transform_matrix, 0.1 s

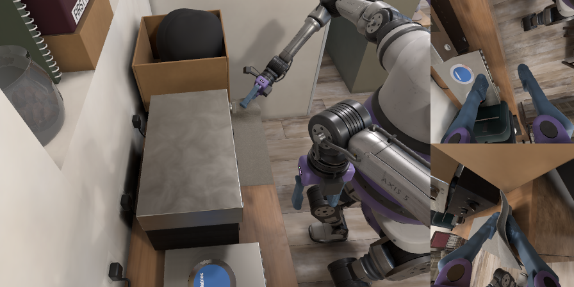R 461 -338 55, 71 62 -34, 0 -47 -88, 3. L 389 238 296, 0 0 -100, -100 0 0, 56. Camera 577 559 850, 1 -67 -75, -100 6 -6
right matrix: 0.705 -0.001 0.709 0.461 -0.625 -0.475 0.620 -0.338 0.336 -0.880 -0.336 0.055; gripper: 0.003
left matrix: 0.001 -1.000 -0.002 0.389 -1.000 -0.001 -0.003 0.238 0.003 0.002 -1.000 0.296; gripper: 0.056

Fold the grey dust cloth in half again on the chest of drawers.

right matrix: 0.706 -0.001 0.708 0.459 -0.572 -0.590 0.569 -0.321 0.418 -0.807 -0.417 0.073; gripper: 0.000
left matrix: 0.000 -1.000 -0.002 0.389 -1.000 0.000 -0.003 0.238 0.003 0.002 -1.000 0.295
